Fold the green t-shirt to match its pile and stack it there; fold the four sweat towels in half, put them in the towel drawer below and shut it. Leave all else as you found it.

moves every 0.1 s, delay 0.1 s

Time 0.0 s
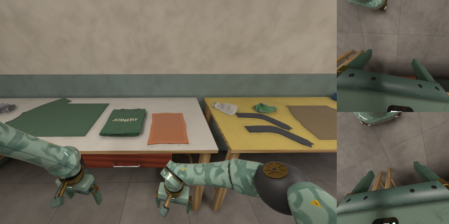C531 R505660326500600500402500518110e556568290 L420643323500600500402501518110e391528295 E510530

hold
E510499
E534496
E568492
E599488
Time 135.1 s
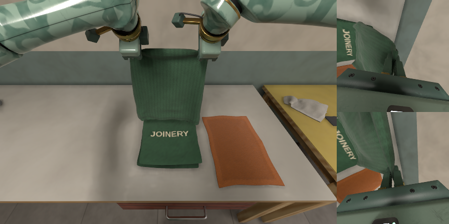C545 R526551369500574568500432574007e589510295 L477551369500574568500432574007e413525300 E500545

R501501529507500500500 L500500529506500500500
R501501529506500500500 L501500529507500500500
R501501529506500500500 L500500529507500500500
R501502530507500500500 L500501529507500500500
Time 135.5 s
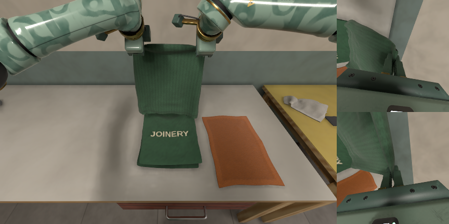C545 R527551380500568573500427568007e585514298 L478551380500569573500427569007e417529302 E500545

R501502532507500500500 L499502532507500500500
R500504534507500500500 L499504534507500500500
R500506535507500499500 L499506535507500500500
R500508534507500500500 L499507535507500500500
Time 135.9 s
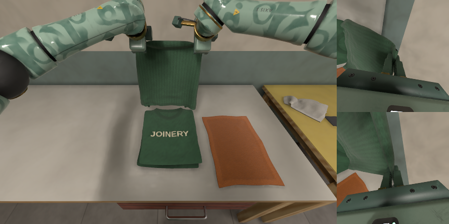C545 R527553394500562579500421562007e579520302 L478553394500562578500422562007e424533305 E500545

R500509530507500500500 L499509531507500500500
R501511525507500500500 L499510524507500500500
R500513516506500500500 L499514515506499500500
R500517507505500500500 L499517508505499500500
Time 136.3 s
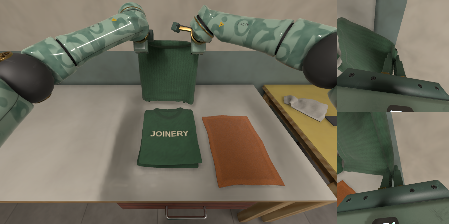C545 R527557408500555584500416555007e570528305 L478557408500555584500416555007e433537306 E500545

R501523501 L499523502
R501528497 L500528497
R501523491500500500500 L500524490500500500500
R500515484499500500500 L499515484499500500500e483505498
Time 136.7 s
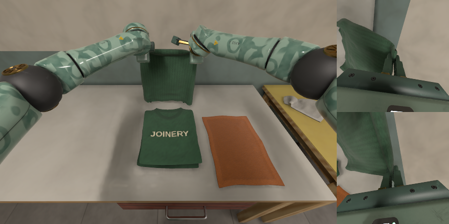C545 R527566411500550586500414550007e570534306 L478566412500551586500414551007e433543306 E500545

R500509474498500500500 L499509474498500500500
R500507467497500500500 L500507467497500500500
R501508467497500500500 L500508467497500500500
R501510469497500500500 L500510469497500500500
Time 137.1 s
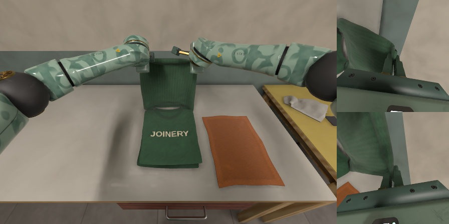C545 R527573401500553585500415553007e578533304 L478573401500553585500415553007e424545305 E500545

R500512472497500500500 L500513471496500500500
R500513473497500499500 L500514473496500500500
R500515473497500499500 L500515474497500500500
R500516474497501500500 L500517474497500501500
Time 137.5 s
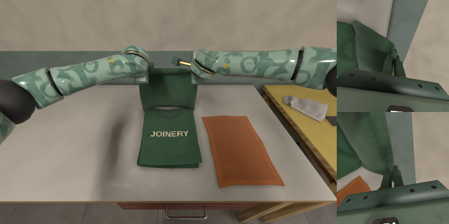C545 R527579389500557582500418557007e585532303 L478579389500557582500418557007e416548302 E500545

R501518475497501500500 L500518475497499501500
R501519477497500500500 L500518476497499500500e492505496
R500516482497500500500 L500515481497500500500
R500510487 L500510488
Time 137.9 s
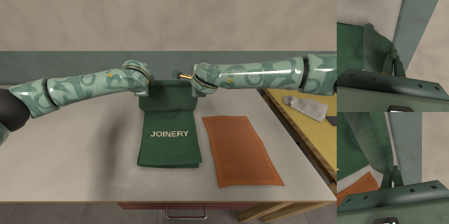C545 R527586379500560580500420560007e588534301 L478586379500560580500420560007e412551301 E500545

R500505493 L500506494499500500500
hold
hold
L499499499
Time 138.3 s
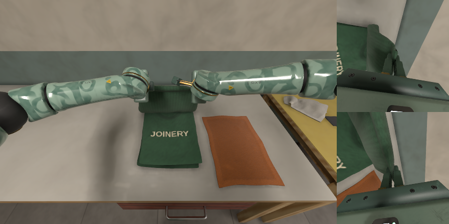C545 R527590375500561579500421561007e589535301 L478590375500561579500421561007e411553300 E500545

hold
hold
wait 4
R500504494499500500500 L500504494499500500500
R500509489e502498499 L500509489
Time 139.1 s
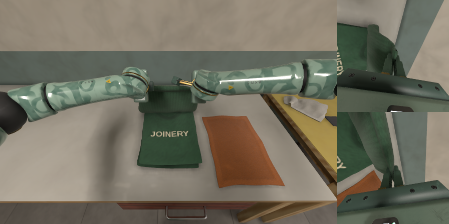C545 R527590375500562579500421562007e589535301 L478590375500562579500421562007e411553300 E500545

R500514484498500500500e499495500 L499514484498500500500
R499516480497500500500e498491500 L499517480497500500500
R499518478497500499500e495491501 L499519478497500500500
R500519478497500499500e495491501 L500519478497499500500
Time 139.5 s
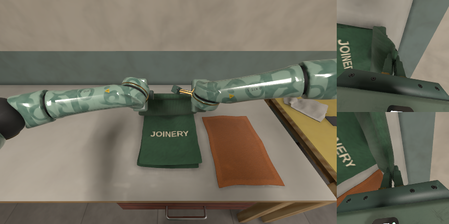C545 R526597367500564576500424564007e589533301 L477597367500564576500424564007e409555299 E500545

R500518478497500500500e494490501 L500519478497499500500
R500518478497500500500e491492502 L500519478496500501500
R500518478497500500500e490490502 L499518479497500501500
R499519478496500500500e485490503 L499519478497500500500
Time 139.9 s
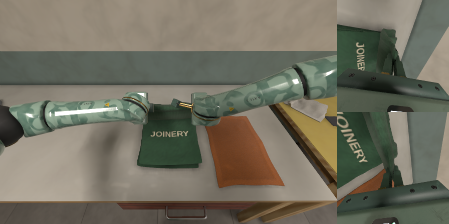C545 R526604359500567574500426567007e585529302 L477604359500568574500426568007e408560297 E500545

R499518479496500500500e482488503 L499519478497500500500
R500518478497500500500e481490503 L500519478496500500500
R500518478497500500500e479490503 L500518478496500500500
R500518478496500499500e475490503 L500519478496500500500
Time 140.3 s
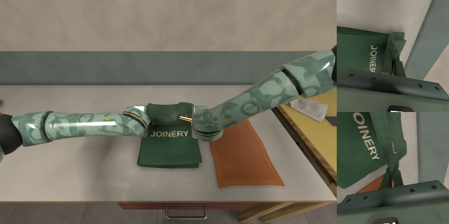C545 R526613350500571571500429571007e579525303 L477613350500571571500429571007e406564295 E500545

R500518478496500499500e473490502 L499519478497500500500
R500518478496501500500e473494503 L499518477496500500500
R499517478495501500500e480500503 L500518478496500500500
R499516479495500499500 L500519478496500500500
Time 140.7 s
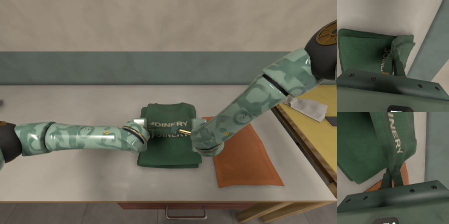C545 R526623340500575566500434575007e568522305 L477622339500575566500434575007e405568293 E500545

R500510487 L500519478496500501500
L500516479497500500500
L500510486498500500500
hold
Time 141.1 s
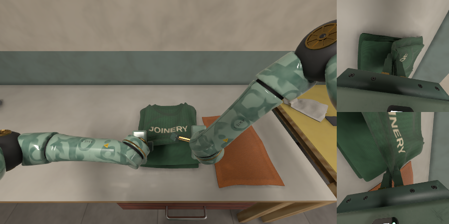C545 R526626335501577564500436577007e565523305 L477630330500578562500438578007e405573290 E500545

L500500499
hold
hold
hold
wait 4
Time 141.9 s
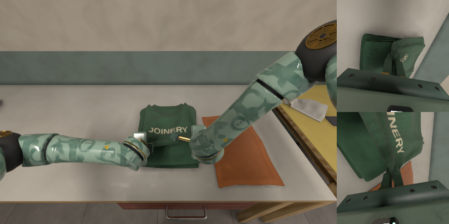C545 R526626335501577564500436577007e565523305 L477630330500578562500438578007e405574290 E500545

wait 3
R500501497496500500500 L500498500497500500500
R500502494493500500500e513502500 L500496501494500500500
R500504491491500501500e519507500 L500496501492499500500e502490506
R501507488489500501500e522509499 L500498499490499500500
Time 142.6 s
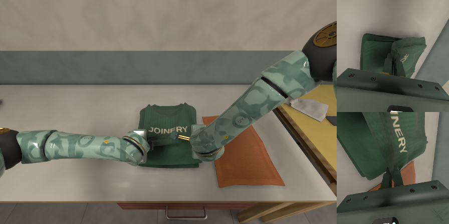C545 R526625333501581558500442581007e567522305 L477628330500582557500443582007e405572290 E500545

R501508486488500501500e518511499 L501499497490500500500
R501511484489500500500e515515500 L500504493490500500500
R500513485491500500500e513517500 L500510490491500500500
R500514486492500500500 L500513486492500500500
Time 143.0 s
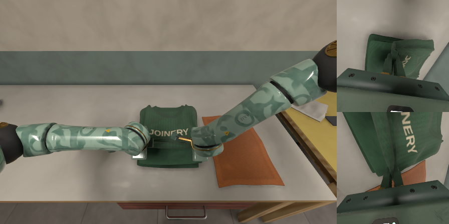C545 R526630328500589545500455589007e575528305 L477630329500589545500455589007e406569292 E500545

R500512487494500500500 L500513484493500500500
R500508489496500500500 L500511487495500500500
R500505494497500500500 L500506493
hold
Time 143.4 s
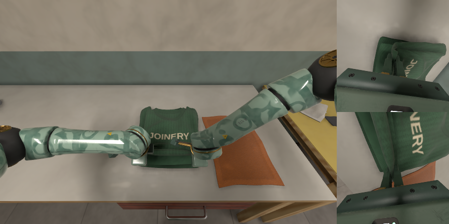C545 R526636323500593537500463593007e577533305 L477636323500593537500463593007e406571292 E500545

hold
hold
R500499497497500500540 L499500497498500500540
R500499493495500500540e507502499 L500500494495500500540
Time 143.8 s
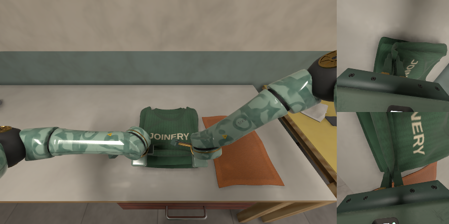C545 R526636323500593537500463593007e577533305 L477636323500593537500463593007e406571291 E500545

R500499492494500501538e510505498 L500499492494500500529
R500500492494500501500e509505498 L501499492494500500500
R500499493494500500500e504501499 L500499493494500500500
R499500493494500500500e501500500 L500499493494500499500
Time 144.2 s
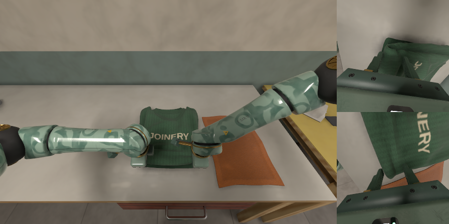C545 R526636319499596528501472596054e580535304 L477636320500596528500472596054e406571292 E500545

R499499496496500500500e500499500 L500499495496500500500
R500499498e500499500
Re500500500
hold
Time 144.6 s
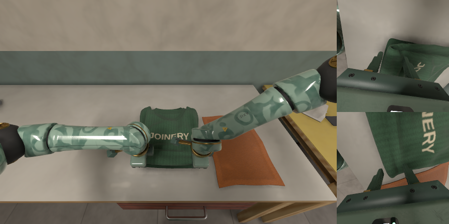C545 R526635318500597523501477597054e580534304 L477635318500597524501476597054e406570292 E500545

hold
hold
R501500500
hold
hold
R500500500
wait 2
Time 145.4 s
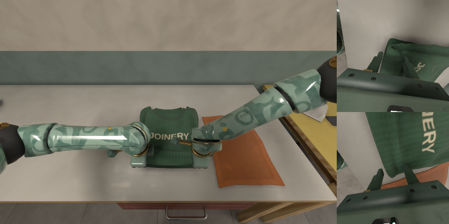C545 R526635318500597524501476597054e580534304 L477635318500597524501476597054e406570292 E500545

R500488498497500500490 L500489498497500499490
R501476495495500500500e513488495 L499476496494499499500
R504469493492500500500e520487492 L499468494492499500500
R508467491490500500500 L498467491491500500500
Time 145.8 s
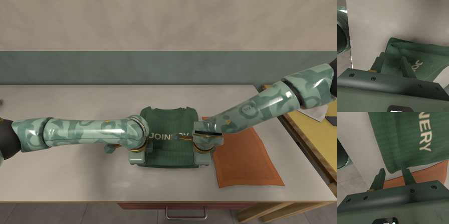C545 R527629317500598518501482598044e583532303 L477629317500598518500482598044e405567293 E500545

R512474491492500500500 L496474490492500500500
R515484492494500500500 L492483491494500500500
R522489491495500500500 L488488491496500500500
R528490490496500500500 L485490490496500500500
